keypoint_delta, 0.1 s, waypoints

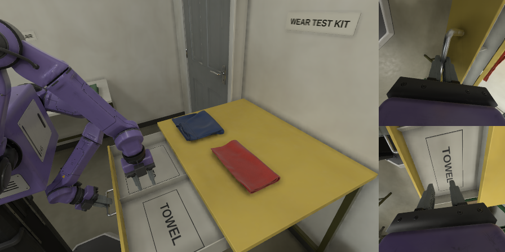R -193 525 478, 6 100 2, 91 -7 40, 38. L -425 737 566, 61 74 27, 68 -67 31, 12. Base. Camera 1502, -4 53 85, 100 8 0

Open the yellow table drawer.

R501500500 L489501494490510496506494504 B500500500
